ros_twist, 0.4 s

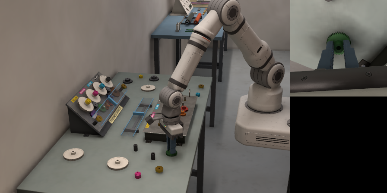R 399 372 23, 0 0 -100, 61 -79 0, 17. Base. Camera 105 1619 823, 28 -87 -41, -96 -29 -3

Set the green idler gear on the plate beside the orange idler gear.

twist: {linear: {x: 0.003, y: -0.041, z: 0.150}, angular: {x: 0.00, y: 0.00, z: -0.07}}
gripper: {position: 0.000}
cmd_vel: {linear: {x: 0.000, y: 0.000}, angular: {z: 0.000}}
